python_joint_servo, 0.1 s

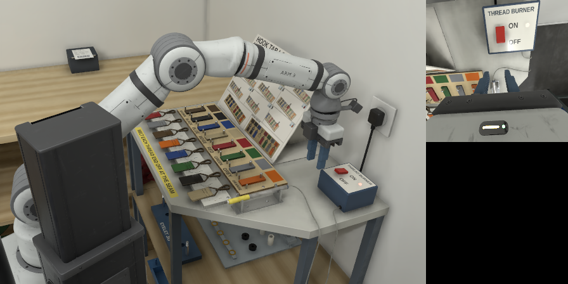R joints 116 43 65 0 71 -6, -230 -601 919, 0 -1 -100, -94 34 0, 34. Torso joints 386. Base. Camera -694 226 1533, 61 -59 -53, -68 -73 3
arm.servo_j([2.020, 0.756, 1.130, 0.003, 1.247, -0.102])
arm.gripper.move(0.034)
torso.move(0.386)
base.move(0.000, 0.000, 0.000)

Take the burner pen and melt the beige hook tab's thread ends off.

arm.servo_j([2.013, 0.778, 1.113, -0.010, 1.402, -0.091])
